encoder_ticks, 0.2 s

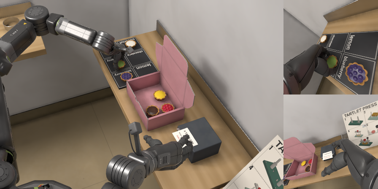R joints 78 78 -45 118 -102 53 -93, 532 -270 211, 34 74 -57, 91 -42 0, 96, tips 15 -12 123, 21 106 124, 4 106 125, -13 107 122, -28 104 102. L joints 104 46 -94 99 57 -96 100, 579 284 24, 0 0 -100, -66 -75 0, 27, tips 15 -17 125, 15 -74 125, 6 -44 69, -9 -40 62, -21 -39 56. Torso joints 185. Base. Camera 252 -736 985, 27 62 -74, 92 -39 1
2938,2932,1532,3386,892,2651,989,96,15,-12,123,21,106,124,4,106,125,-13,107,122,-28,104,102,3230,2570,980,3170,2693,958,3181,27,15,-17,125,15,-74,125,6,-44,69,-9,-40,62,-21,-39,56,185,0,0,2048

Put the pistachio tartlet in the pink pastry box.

2938,2932,1532,3386,892,2651,989,96,15,-12,123,21,106,124,4,106,125,-13,107,122,-28,104,102,3232,2570,981,3170,2695,956,3180,12,15,-22,124,16,-68,125,6,-44,67,-10,-41,60,-21,-40,54,185,0,0,2048
